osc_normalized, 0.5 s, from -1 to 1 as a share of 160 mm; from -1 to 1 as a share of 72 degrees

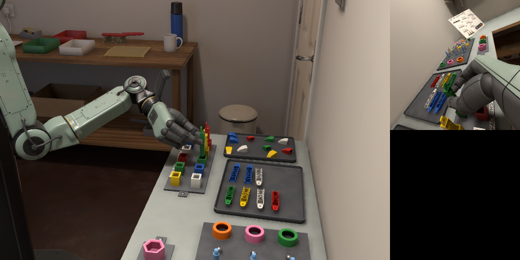R 518 290 93, 84 29 -47, 33 -94 0, 3, tips 20 41 148, 21 73 150, 8 54 76, -13 51 68. Base. Camera 1020 -648 617, -43 80 -42, 88 48 1

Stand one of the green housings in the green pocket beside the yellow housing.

[0.005, 0.009, 0.000, 0.021, 0.009, -0.072, 1.00, 0.000, -0.007, 0.000, 0.000, 0.006, 0.000, 0.000, 0.000, 0.000, 0.000, 0.000, 0.000, 0.000, 0.000, 0.000]
